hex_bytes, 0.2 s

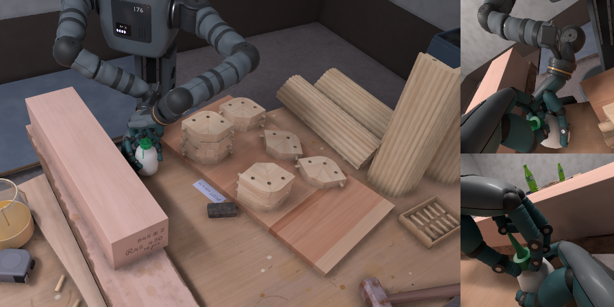R -144 881 909, 48 52 -71, -83 0 -56, 46, tips 28 13 124, 24 71 125, 7 76 124, -10 44 55, -22 41 50. L -141 818 924, -2 100 0, 86 1 -52, 14, tips 23 -36 122, 25 -60 124, 6 -69 126, -10 -43 56, -22 -42 51. Camera 921, 7 67 74, 99 -10 0

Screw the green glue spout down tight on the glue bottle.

80282A802800800800AD280080080080080080080080080080080080080080080080F80A8027FB811886FE77F381080D8017D28177F781F7EB800800800800800800
